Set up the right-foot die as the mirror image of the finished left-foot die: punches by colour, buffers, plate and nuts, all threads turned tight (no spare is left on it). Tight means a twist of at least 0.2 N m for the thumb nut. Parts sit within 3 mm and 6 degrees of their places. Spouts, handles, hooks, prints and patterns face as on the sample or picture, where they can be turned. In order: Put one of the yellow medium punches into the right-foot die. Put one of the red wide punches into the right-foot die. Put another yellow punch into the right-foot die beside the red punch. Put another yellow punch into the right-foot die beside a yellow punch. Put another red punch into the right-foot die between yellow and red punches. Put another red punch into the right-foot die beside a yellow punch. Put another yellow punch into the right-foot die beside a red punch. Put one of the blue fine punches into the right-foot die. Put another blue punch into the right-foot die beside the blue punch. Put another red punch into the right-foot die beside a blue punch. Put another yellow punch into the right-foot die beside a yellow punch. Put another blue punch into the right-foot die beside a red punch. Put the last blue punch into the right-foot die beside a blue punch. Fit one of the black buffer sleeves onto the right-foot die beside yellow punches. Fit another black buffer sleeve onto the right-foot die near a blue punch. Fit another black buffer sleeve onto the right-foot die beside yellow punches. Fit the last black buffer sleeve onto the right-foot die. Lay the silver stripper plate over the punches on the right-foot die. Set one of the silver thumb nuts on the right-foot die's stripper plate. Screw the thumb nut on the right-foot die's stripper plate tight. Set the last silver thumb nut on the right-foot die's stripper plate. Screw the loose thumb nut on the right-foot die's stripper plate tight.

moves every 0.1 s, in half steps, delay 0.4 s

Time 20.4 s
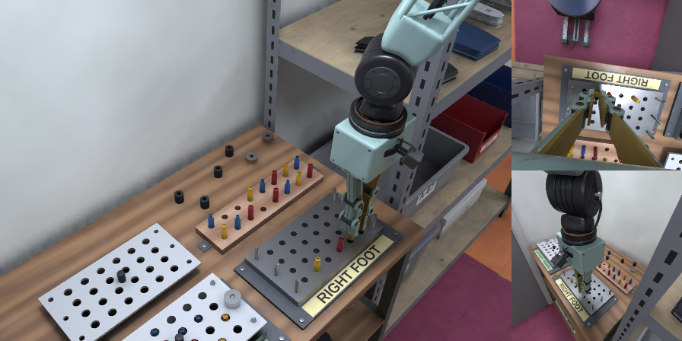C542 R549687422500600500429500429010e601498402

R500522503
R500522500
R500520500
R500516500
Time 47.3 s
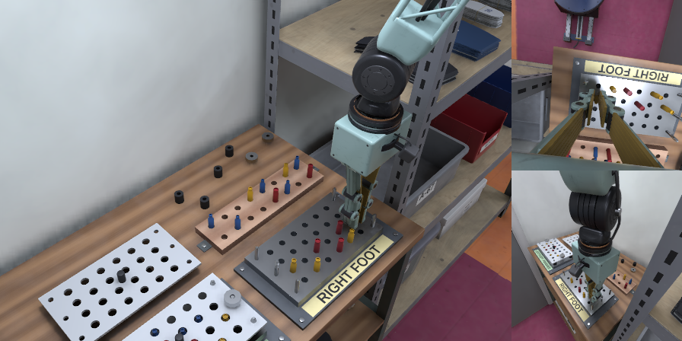C542 R551694433500600500429500429020e599504410

R494454499
R480446500
R453454501
R426470499
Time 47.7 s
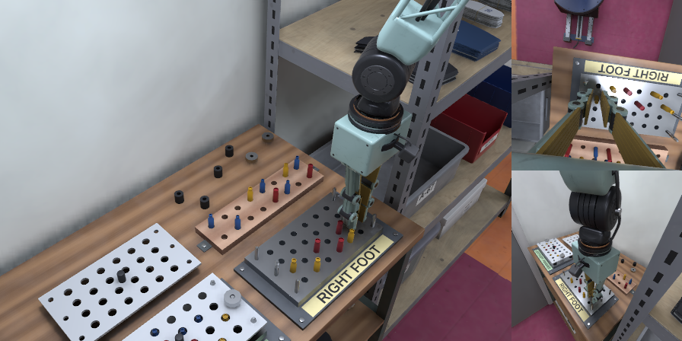C542 R551691433500600500429500429020e601502409

R403486499
R396494500
R393500500
R393500500
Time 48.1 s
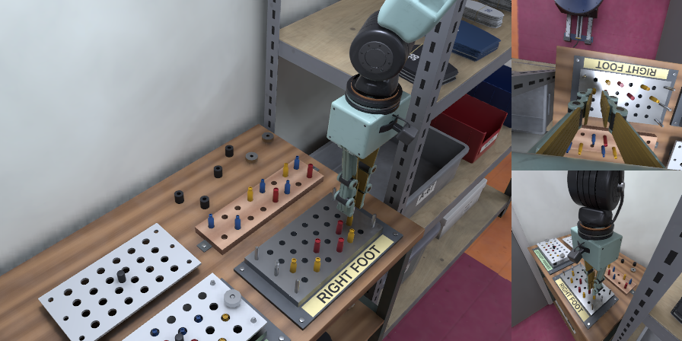C542 R542682433500600500429500429020e602499406

R393498500
R393500500
R393500500
R392500501
